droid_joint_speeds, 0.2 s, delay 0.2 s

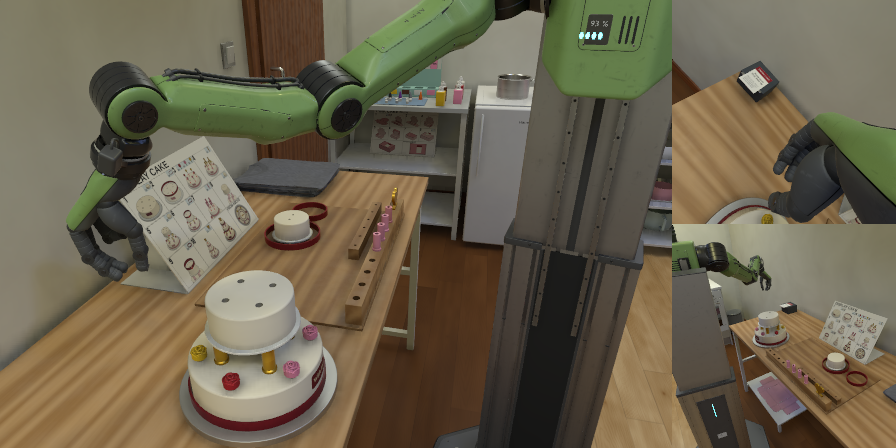R joints 52 31 49 -93 42, 593 -498 345, -19 20 -96, 37 -89 -26, 20, tips 15 30 124, 24 64 125, 6 64 125, -10 40 66. Torso joints 930. Base. Camera 958 21 676, -78 -44 -44, -48 88 -3

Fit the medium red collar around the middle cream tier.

[-0.14, 0.08, 0.17, -0.14, 0.65, 0.79, 0.000, 0.000, 0.000, 0.000, 0.000, 0.000, 0.000, 0.000, 0.000, 0.000, 0.000, 0.000, 0.000, 0.000, 0.000, 0.00]
